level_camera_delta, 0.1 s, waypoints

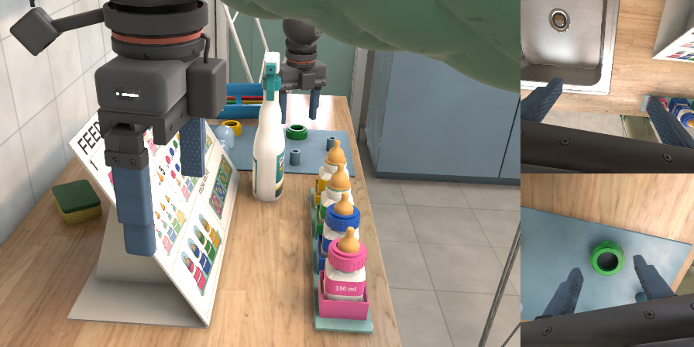R 97 464 1140, 0 100 0, 93 0 36, 66. L -68 223 370, 0 100 0, 20 0 98, 110. Base. Camera 1430, 1 48 88, 100 -2 0

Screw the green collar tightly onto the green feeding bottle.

R500510500 L499500500500500500500 B500500500
